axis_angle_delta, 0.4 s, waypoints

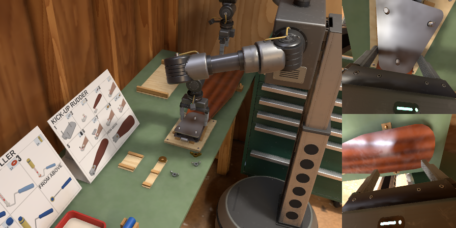R 378 -297 203, 0 0 -100, -2 -100 0, 110. L 415 155 52, 0 0 -100, 100 -9 0, 103. Base. Camera 90 1534 1124, 24 -77 -59, -95 -30 0

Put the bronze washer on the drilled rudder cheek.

right position: 0.0 0.0 0.0; rotation: 0.69 -0.72 -0.07 0.1
left position: -0.1 0.0 0.6; rotation: 0.93 -0.25 0.26 0.1; gripper: 11.0
base: 0.0 0.0 0.0
